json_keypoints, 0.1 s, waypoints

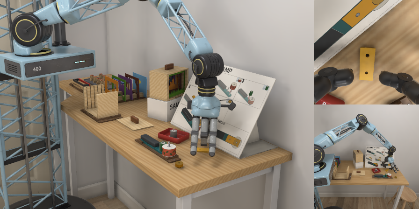R 808 231 36, 0 -1 -100, 59 -80 0, 38, tips 0 -32 158, 30 125 157, 0 29 160, -30 123 158. Base. Camera 1678 -856 609, -68 67 -30, 70 71 0
{"arm": {"points": [808.7, 231.4, 155.9, 791.2, 254.0, 35.8, 825.6, 207.5, 36.0], "thumb": [0.0, -31.8, 158.0], "index": [30.3, 124.7, 157.0], "middle": [0.0, 29.4, 159.9], "ring": [-30.3, 123.2, 158.4]}, "base": [0.0, 0.0, 0.000]}

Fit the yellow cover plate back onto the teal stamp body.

{"arm": {"points": [809.1, 231.6, 132.4, 792.5, 254.8, 12.3, 826.6, 208.1, 12.5], "thumb": [0.0, -31.7, 158.2], "index": [30.3, 124.8, 157.7], "middle": [0.0, 29.4, 160.1], "ring": [-30.3, 124.8, 155.9]}, "base": [0.8, 0.0, 0.000]}
